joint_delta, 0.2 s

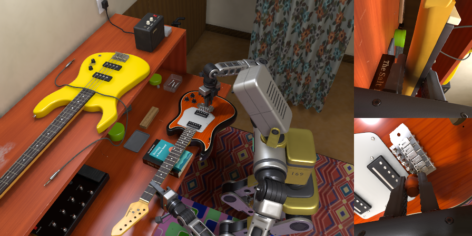R joints 24 87 -9 122 -83 101 -104, 322 -369 107, 2 5 -100, -66 -75 -5, 17. L joints 17 51 -34 114 -136 6 94, 518 145 85, 78 -63 -1, -3 -5 100, 22. Torso joints 222. Base. Camera 263 916 1368, 12 -67 -73, -99 -15 -3

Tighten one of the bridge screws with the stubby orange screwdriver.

R495499505500499500205483 L499500496495501493500478 B500500500
